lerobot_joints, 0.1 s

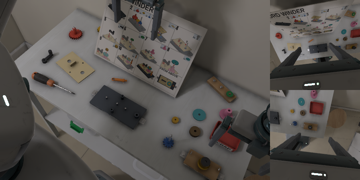R joints 83 70 -65 138 -78 104 -111, 395 -343 229, 0 0 -100, 0 -100 0, 128. L joints 102 27 -82 101 -76 101 -105, 573 97 311, 0 0 -100, 0 -100 0, 128. Torso joints 675. Base. Camera 79 -204 850, 46 27 -85, 54 -84 3
{"right_j1.pos": 82.6, "right_j2.pos": 70.3, "right_j3.pos": -64.6, "right_j4.pos": 138.0, "right_j5.pos": -77.8, "right_j6.pos": 104.0, "right_j7.pos": -111.3, "right_grip.pos": 100, "left_j1.pos": 102.4, "left_j2.pos": 27.4, "left_j3.pos": -82.1, "left_j4.pos": 100.7, "left_j5.pos": -76.5, "left_j6.pos": 101.2, "left_j7.pos": -104.7, "left_grip.pos": 100, "t1.pos": 674.8, "forward.pos": 0.0, "left.pos": 0.0, "turn_left.pos": 0.0}

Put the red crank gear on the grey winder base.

{"right_j1.pos": 82.8, "right_j2.pos": 68.5, "right_j3.pos": -64.8, "right_j4.pos": 138.3, "right_j5.pos": -77.7, "right_j6.pos": 104.0, "right_j7.pos": -109.1, "right_grip.pos": 69, "left_j1.pos": 102.2, "left_j2.pos": 28.9, "left_j3.pos": -82.1, "left_j4.pos": 100.9, "left_j5.pos": -76.6, "left_j6.pos": 101.5, "left_j7.pos": -105.9, "left_grip.pos": 69, "t1.pos": 674.8, "forward.pos": -0.2, "left.pos": 0.2, "turn_left.pos": 0.0}
